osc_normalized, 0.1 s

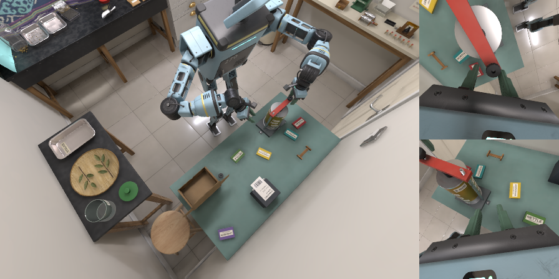R 468 -162 222, 45 46 -77, 71 -71 0, 34. L 506 88 238, 0 0 -100, -84 55 0, 44. Base. Camera 760 -631 1168, -32 19 -93, 56 83 -2

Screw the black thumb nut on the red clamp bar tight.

[0.000, 0.000, 0.000, 0.000, 0.000, 0.000, 0.39, 0.041, 0.003, -0.001, 0.000, 0.000, 0.000, 0.24, 0.000, 0.000, 0.000]
